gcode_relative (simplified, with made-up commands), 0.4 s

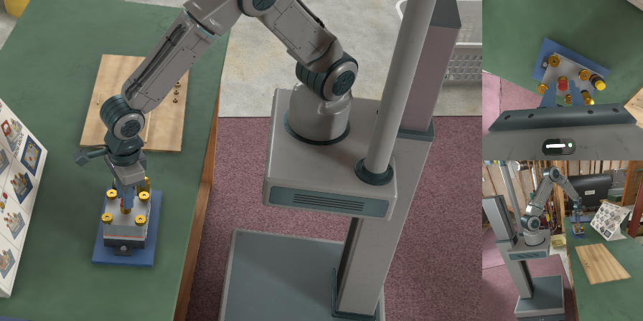R 461 331 127, 0 0 -100, 57 -82 0, 26. Base. Camera 195 1416 1286, 2 -73 -68, -99 -10 8

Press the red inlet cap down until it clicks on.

G91 G1 X-0.2 Y-0.4 Z26.6 A0.0 B0.0 C0.0 S26.4
